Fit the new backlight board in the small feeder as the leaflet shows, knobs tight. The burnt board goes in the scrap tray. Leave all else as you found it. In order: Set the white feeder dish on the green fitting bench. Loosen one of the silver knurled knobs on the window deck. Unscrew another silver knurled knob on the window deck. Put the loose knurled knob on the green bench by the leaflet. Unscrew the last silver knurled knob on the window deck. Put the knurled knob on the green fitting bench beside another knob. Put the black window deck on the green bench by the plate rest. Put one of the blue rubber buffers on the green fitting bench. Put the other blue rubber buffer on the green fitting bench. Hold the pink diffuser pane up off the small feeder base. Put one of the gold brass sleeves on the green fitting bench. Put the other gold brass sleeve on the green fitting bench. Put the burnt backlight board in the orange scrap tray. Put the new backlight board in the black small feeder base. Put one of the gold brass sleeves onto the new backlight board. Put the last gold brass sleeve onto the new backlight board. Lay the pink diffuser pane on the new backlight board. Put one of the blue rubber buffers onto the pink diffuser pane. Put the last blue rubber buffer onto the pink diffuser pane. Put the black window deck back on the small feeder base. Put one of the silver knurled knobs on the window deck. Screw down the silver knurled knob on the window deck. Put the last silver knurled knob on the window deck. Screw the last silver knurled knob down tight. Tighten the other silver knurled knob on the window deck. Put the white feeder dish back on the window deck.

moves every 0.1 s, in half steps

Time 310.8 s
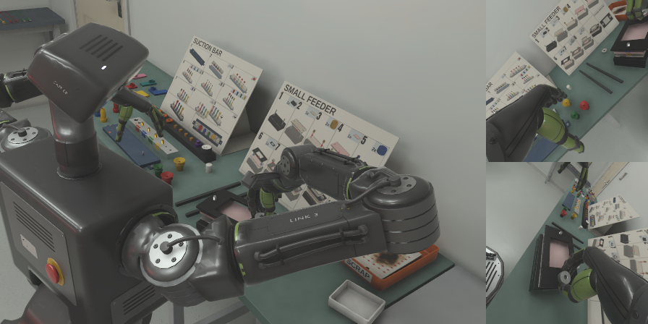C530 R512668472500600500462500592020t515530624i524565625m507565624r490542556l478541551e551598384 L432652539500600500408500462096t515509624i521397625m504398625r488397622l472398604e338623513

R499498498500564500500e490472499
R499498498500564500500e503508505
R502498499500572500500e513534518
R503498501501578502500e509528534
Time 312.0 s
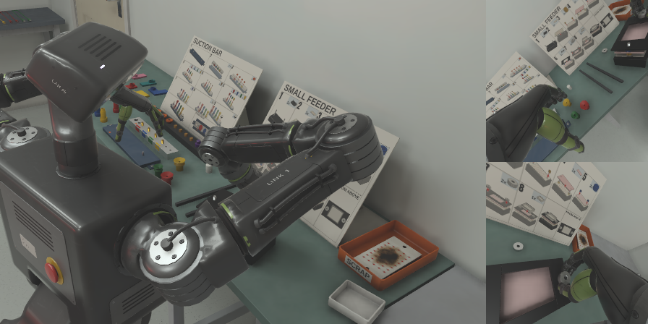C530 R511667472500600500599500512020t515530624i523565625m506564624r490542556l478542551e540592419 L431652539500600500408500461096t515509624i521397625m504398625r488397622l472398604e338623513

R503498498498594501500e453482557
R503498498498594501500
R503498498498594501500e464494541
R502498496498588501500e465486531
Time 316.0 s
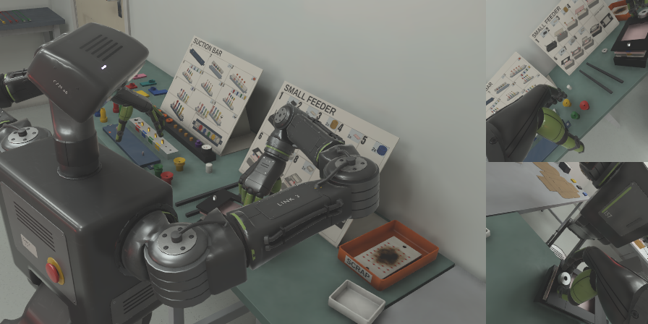C530 R512667472500600500435500424033t515523624i524570625m506571625r490540566l479539560e545613423 L432652539500600500408500462096t515509624i521397625m504398625r488397622l472398604e338623513

hold
Rt500504500i500497500m500495500
hold
R501498497500504500500t500504500i500496500m500495500
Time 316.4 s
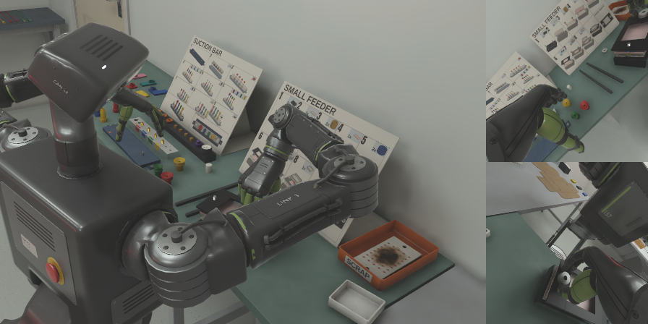C530 R512667472500600499435499424026t515526624i524568625m506567625r490540566l479539560e544613423 L432652539500600500408500462096t515509624i521397625m504398625r488397622l472398604e338623513

R502498496500506500500t500504500i500496500m500496500
R501498497502512499500t500499500
R501498497502530499500t501504499i500499500m500497499
R501498497500550500500t502517495i499494498m499492496r500501498l500501498
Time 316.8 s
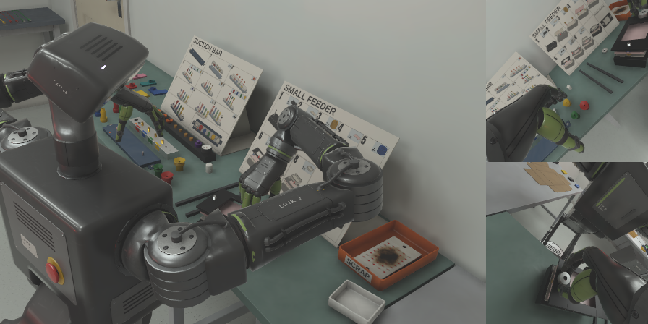C530 R512667472500600500423500436023t514528624i524565625m506566626r490540566l479539560e546614421 L432652539500600500408500461096t515509624i521397625m504398625r488397622l472398604e338623513

R501498497501570502500t504528490i498489496m499487494r500500497l500500497e525500449
R501498497501584502500t503523492i498491497m499488495r500500497l501500497
R501498497501590502500t503520493m500489496r500500497l501500497e526490425
R501496497500592500500t503521493i499489497m500488496r500500497
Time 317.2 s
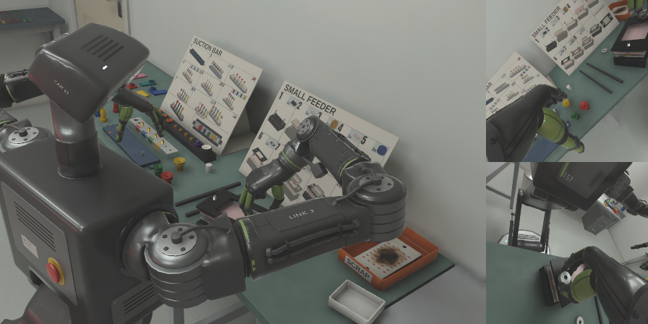C530 R512668472500600500400500492020t515530623i523565625m506565625r490540562l479539556e551613408 L432653539500600500408500462096t515509624i521397625m504398625r488397622l472398604e338623513

R501496497500592500500t503523492m500487495r500500497l500500498
R501498497501592502500t503526490i498487496m500485494r500500497l500500498e513482419
R501498497501592502500l500501498
R502498499500592500500t503524491i498488496m499487494r500501497l500501498
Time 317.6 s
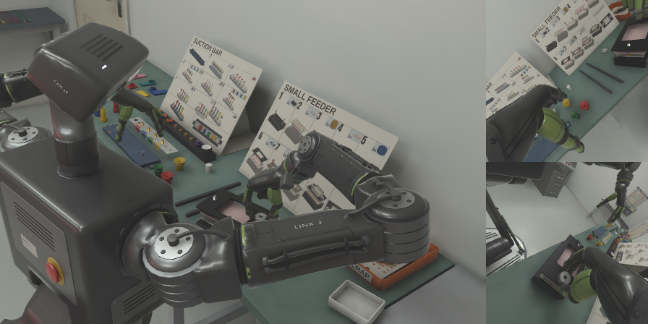C530 R512667472500600499418500557019t515530623i524564625m507564625r490540559l479540553e554609391 L432652539500600500408500462096t515509624i521397625m504398625r488397622l472398604e338623513

R500498500500584500500t502523492i498489497m499487495l500501498e493456450
R500498500502576499500t502521493i498490497m499488495e484438470
R502498499500572500500t502520493m500489495r500501499l500501499
R502498499500566500500t502519494i499491497m500490496
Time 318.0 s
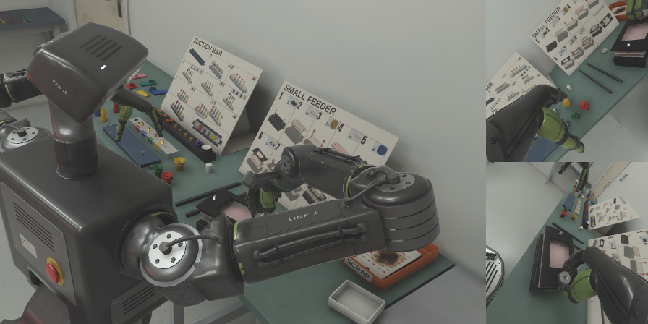C530 R512667472500600500455500589020t515530624i523564625m506564625r490541557l478541551e551598384 L432652539500600500408500461096t515509624i521397625m504398625r488397622l472398604e338623513

R502500499500562500500r499502499e485462502
R502500499500562500500t501519494e499498506
R502500499500568500500i498492498e511526514
R502500499500576500500e513532529
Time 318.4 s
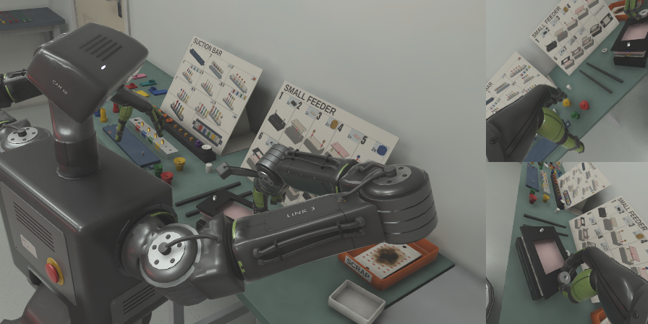C530 R511667472500600500501500600020t514530624i524564625m506564625r490543556l478542551e550596385 L431652539500600500408500461096t515509624i521397625m504398625r488397622l472398604e338623513

R504500500501584502500
R503500501500590500500
R502500499500592500500e474472591
R503500498500592500500
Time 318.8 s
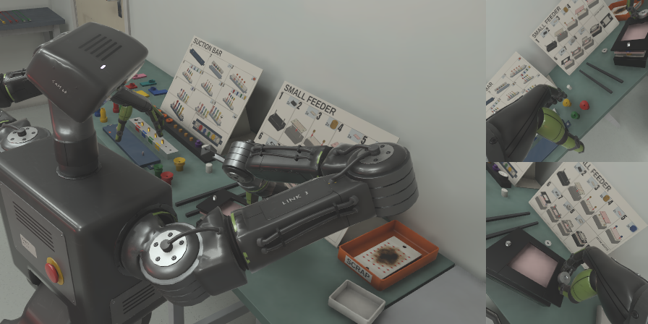C530 R511667472500600501567500574020t515529624i523564625m506564625r490543556l478542551e548595399 L431652539500600500408500461096t515509624i521397625m504398625r488397622l472398604e338623513

R504500500500594500500
R503500498497594499500e451476592
R503500498497594499500e447476582
R503500498498594501500
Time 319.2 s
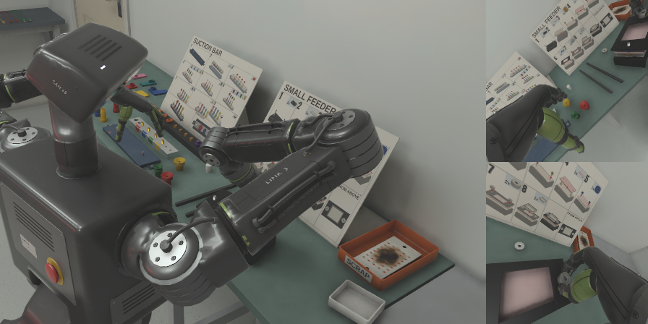C530 R511667472500600500599500515020t514529624i523563625m506564625r490543556l478542551e539590418 L431652539500600500408500462096t515509624i521397625m504398625r488397622l472398604e338623513

R502500496500594500500t502519494i499493498m500492497e463496558
R502500496498592501500e454484552
R502500496498592501500
R502500496498592501500t502518495i499494498m499492497e472500534
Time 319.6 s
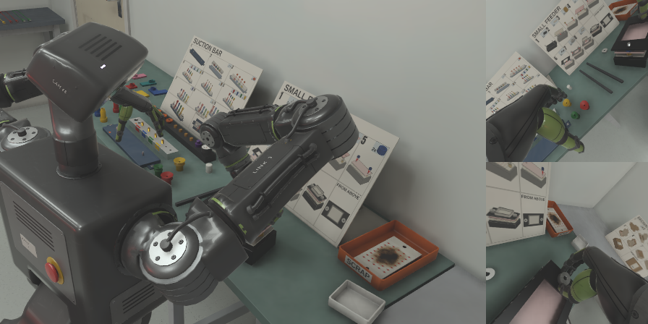C530 R512667472501600500590500457020t514529624i524563625m507564625r490543556l478542551e531589429 L432652539500600500408500462096t515509624i521397625m504398625r488397622l472398604e338623513

R502500496498564501500
R501498497
hold
hold
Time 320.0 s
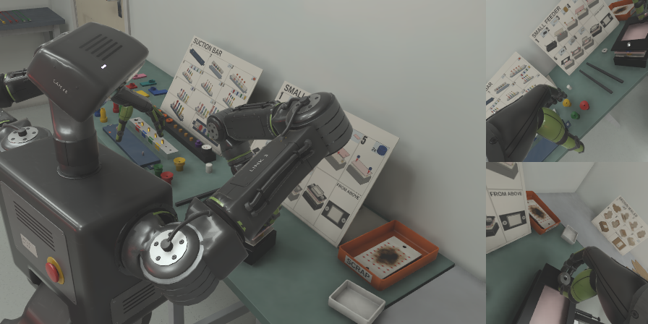C530 R512667472501600500575499433020t514529624i524563625m506564625r490543556l478542551e529589432 L432652539500600500408500462096t515509624i521397625m504398625r488397622l472398604e338623513

R501500497501488502500t503515495i499495498m500493497
R502500496501468502500t501506499i500498500m500497499e499488491
R502500496501434502500t500499500i500501500m500501500
R502500496500404500500t499497500i500503500m500503500
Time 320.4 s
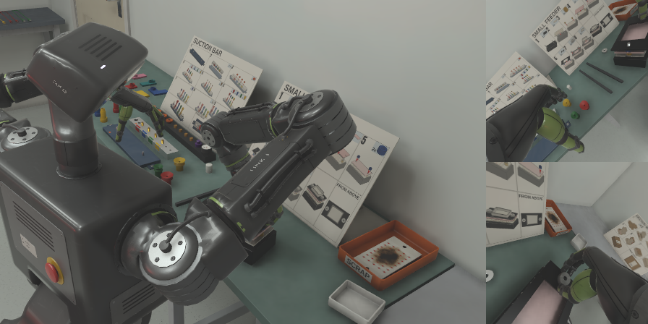C530 R512667472500600500593500463023t515527624i524564625m506565625r490543556l478542551e530587429 L431652539500600500408500462096t515509624i521397625m504398625r488397622l472398604e338623513

R501500497500390500500t499496500i500505500m500505500e528482450
R501498497500388500500t499496500i500505500m500506500r500499504l500499501
R501498497500388500500t500497500l501498505
R501498497500386500500t501499500r501497504l500499504e550508406
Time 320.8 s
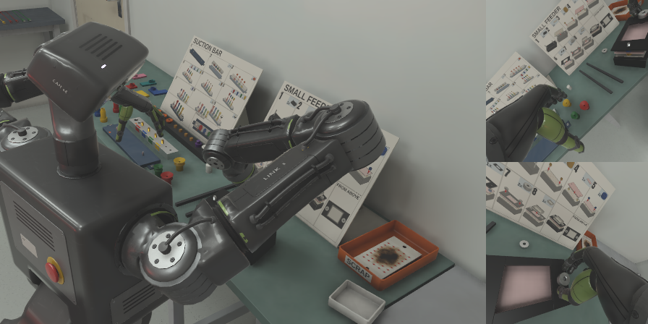C530 R512667472500600499590500544033t514522624i524570625m506571625r490542560l478540554e538586416 L432652539500600500408500462096t515509624i521397625m504398625r488397622l472398604e338623513

R499498498501386502500r500499505l500499503
R499498498501388502500i500501500r500499505l500500502e547526389
R501498497503398501500i500501501r500500504
R501498497503408501500l501500502e521518419
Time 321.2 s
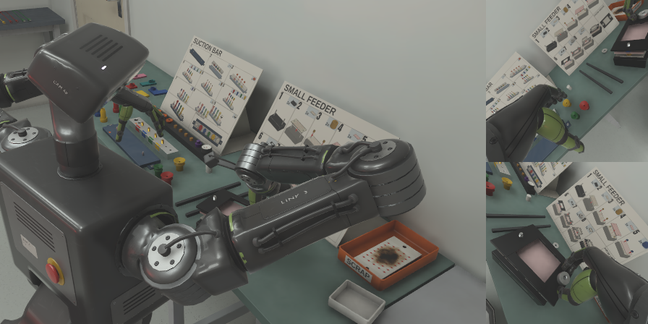C530 R511667472500600500532500595034t515522624i524571625m506571625r490540565l478540557e547590394 L432652539500600500408500462096t515509624i521397625m504398625r488397622l472398604e338623513

R501498497501418502500r500500501e508504441
R502496499501428502500r500500501l500500502
R503496501501436502500l500500502
R503498501503440501500e514534484
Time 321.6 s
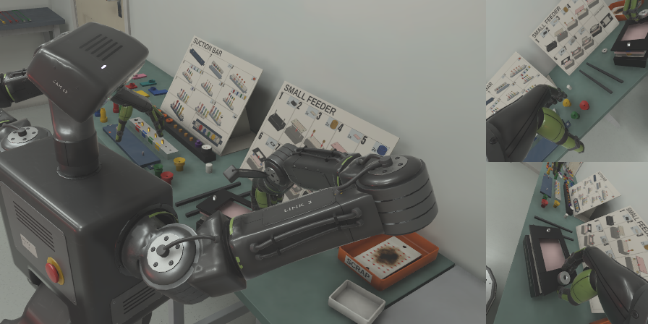C530 R512667472500600500480500598034t515522624i524571626m506571625r490540566l478539559e549592385 L432652539500600500408500461096t515509624i521397625m504398625r488397622l472398604e338623513

R503498501503438501500e524566490
R502498499500434500500
R501498497500432500500
R501498497500428500500
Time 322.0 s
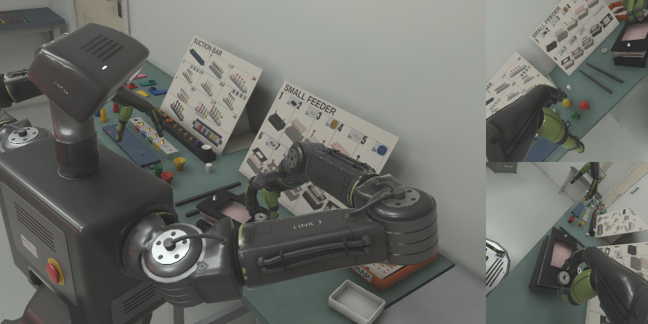C530 R512667472500600500437500577034t515523624i524571626m506571625r490540566l478539560e553604384 L432652539500600500408500462096t515509624i521397625m504398625r488397622l472398604e338623513

R501500497500416500500
R499498498500404500500
R500498500501396502500e494528581
R500500500503390501500
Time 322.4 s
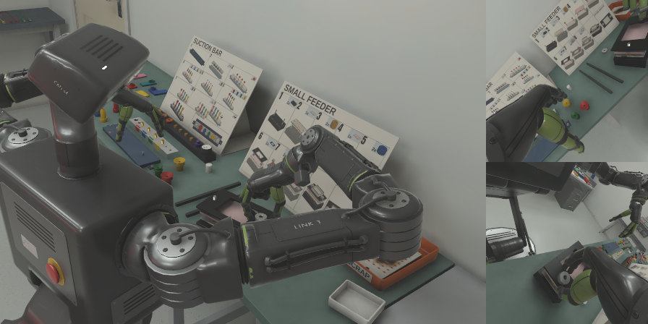C530 R512667472499600500401499517034t515523624i524571626m506571625r490540566l478539560e554613397 L432652539500600500408500462096t515509624i521397625m504398625r488397622l472398604e338623513

R499500498502386499500e477512599
R499500498501386497500
R499498498501386497500e462500594
R501500497501394497500
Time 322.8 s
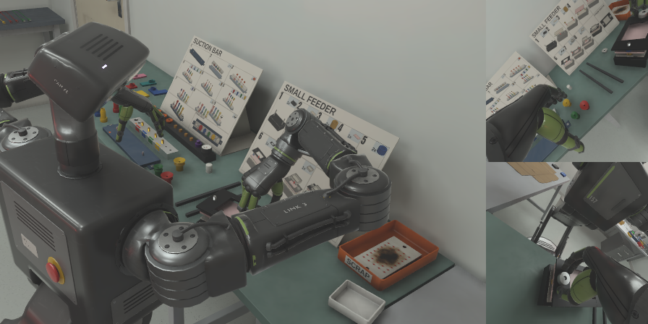C530 R512667472499600500422499438034t515523624i524571626m506571625r490540566l478539560e548615417 L432653539500600500408500461096t515509624i521397625m504398625r488397622l472398604e338623513

R501498497498434497500
R503500498498476497500
R503500498501496497500
hold
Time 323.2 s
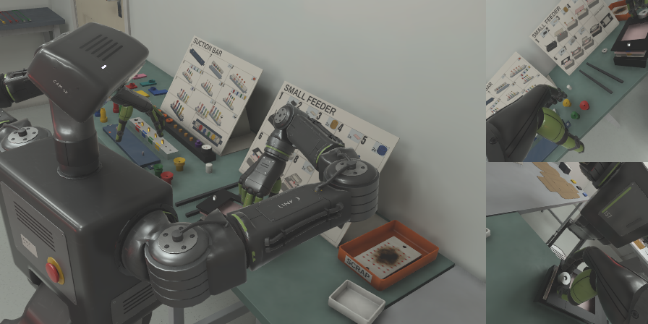C530 R512667472499600500436499423034t515523624i524571626m506571625r490540566l478539560e545615423 L432652539500600500408500462096t515509624i521397625m504398625r488397622l472398604e338623513

R501498497t500505500i500494500m500495500
hold
R501498497500504500500t500505500i500494499m500495500
R501498497500508500500t500504500m500496500
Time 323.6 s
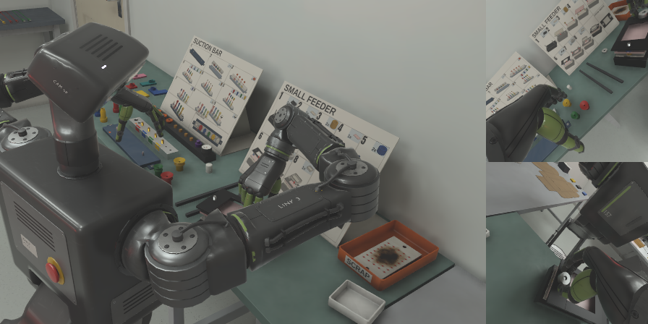C530 R512667472500600500434499425024t515527624i524565626m506566625r490540566l478539560e545615423 L432652539500600500408500462096t515509624i521397625m504398625r488397622l472398604e338623513

R501498497500512500500t501509497i499494498m500496498r500500499l501500499e503494493
R501498497500530500500t502517494i498490497m500492496r500500497l501500497
R499498498500552500500t503522493i498488497m500490496
R499498498500572500500m500490496r500500497l501500497e524496448
